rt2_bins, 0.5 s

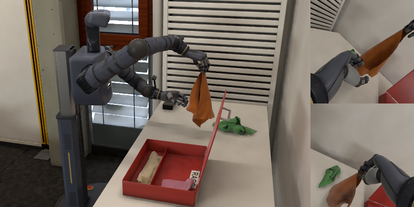R 634 -47 1196, 34 10 -94, 92 -24 31, 0, tips 14 44 122, 21 54 125, 5 53 125, -13 48 122, -28 51 110. L 529 -7 994, 60 -76 -24, -79 -61 -4, 40, tips 15 -19 125, 21 -74 125, 4 -75 125, -12 -75 122, -28 -77 109. Base. Camera 482 -1881 1747, -5 92 -38, 100 6 0

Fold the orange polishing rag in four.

0 128 128 128 128 128 128 255 128 128 128 128 128 128 128 128 128 128 128 128 128 128 128 145 105 125 123 134 116 148 128 128 128 128 128 128 128 128 128 128 128 128 128 128 128 128 128 128
